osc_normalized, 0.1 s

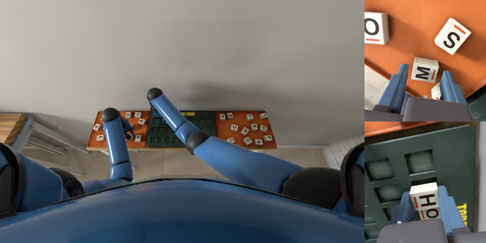R 524 129 56, 0 -1 -100, 100 0 0, 37. L 416 322 46, 0 0 -100, 52 -85 0, 48. Base. Head 0 62. Camera 94 0 821, 47 0 -88, 0 -100 0

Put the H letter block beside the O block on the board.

[-0.001, 0.000, -0.037, 0.000, 0.000, 0.000, 0.98, 0.001, 0.000, -0.032, 0.000, 0.000, 0.000, -0.02, 0.000, 0.000, 0.000, 0.000, 0.000]
